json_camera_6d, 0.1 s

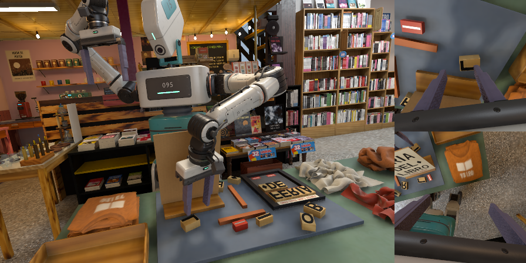R -320 -186 731, 8 98 20, -98 4 20, 128. L -1 224 621, -6 90 43, -82 20 -54, 59. Base. Camera 423, -8 -98 -20
{"right": {"position": [-0.320, -0.186, 0.731], "rotation": [-0.190, 0.214, -0.958, -0.979, 0.039, 0.202], "gripper": 0.128}, "left": {"position": [-0.001, 0.224, 0.621], "rotation": [0.571, 0.386, -0.724, -0.819, 0.205, -0.537], "gripper": 0.059}, "base": [0.000, 0.000, 0.000]}

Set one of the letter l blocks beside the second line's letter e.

{"right": {"position": [-0.320, -0.186, 0.732], "rotation": [-0.190, 0.214, -0.958, -0.978, 0.039, 0.203], "gripper": 0.128}, "left": {"position": [-0.022, 0.227, 0.616], "rotation": [0.523, 0.396, -0.755, -0.850, 0.176, -0.497], "gripper": 0.059}, "base": [0.000, 0.000, 0.000]}
